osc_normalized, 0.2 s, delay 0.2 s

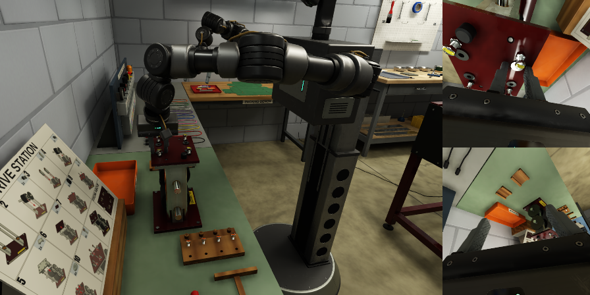R 454 -334 1122, 25 40 -88, -85 53 0, 100. L 654 178 1020, 0 -33 -94, 100 -1 0, 29. Camera 667 950 1394, -24 -87 -43, -97 24 4

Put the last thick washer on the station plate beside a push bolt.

[0.000, 0.000, 0.000, 0.000, 0.000, 0.000, -0.81, -0.020, 0.029, 0.141, 0.008, -0.001, 0.000, 0.47]
